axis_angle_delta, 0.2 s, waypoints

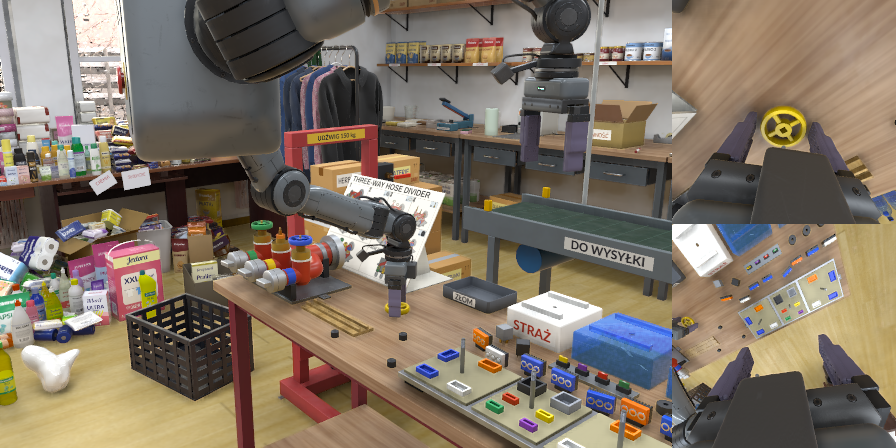R 529 -78 453, 0 0 -100, 0 -100 0, 94. L 511 437 13, 0 -1 -100, -56 -83 0, 75. Base. Camera -109 -877 606, 32 91 -25, 94 -34 -2

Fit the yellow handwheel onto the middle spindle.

right position: 0.0 0.0 0.0
left position: 0.0 0.0 -0.1; gripper: 3.5
base: 0.0 0.0 0.0
